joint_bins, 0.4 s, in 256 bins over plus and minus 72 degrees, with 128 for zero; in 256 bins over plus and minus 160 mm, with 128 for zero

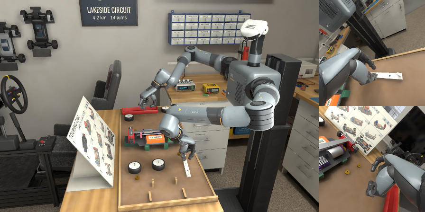R joints 81 71 -88 118 55 -53 67, 604 -132 134, 0 0 -100, 98 22 0, 16, tips 17 23 107, 26 69 109, 6 44 75, -13 40 67. L joints 66 78 -73 105 125 -90 -113, 444 273 62, 1 -1 -100, 87 50 0, 3, tips 17 -33 123, 25 -60 125, 6 -44 75, -13 -40 66. Torso joints 660. Base. Camera 670 1166 737, -10 -91 -41, -99 10 1

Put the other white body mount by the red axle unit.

128 128 128 128 129 128 128 43 128 128 128 128 128 128 128 128 128 128 128 128 130 121 123 127 116 117 104 7 128 128 128 128 128 128 128 128 128 128 128 128 128 128 128 128
